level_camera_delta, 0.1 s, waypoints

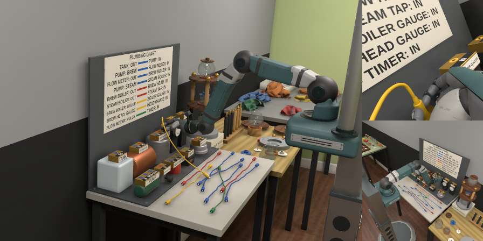R -61 620 2009, -93 35 -8, -11 -4 99, 0, tips 23 36 106, 19 59 108, 6 45 62. Base. Camera 777, 2 27 96, 100 -6 0

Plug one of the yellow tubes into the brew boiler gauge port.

R495496502500501500501t498505497i500494497m500501500 B500500500
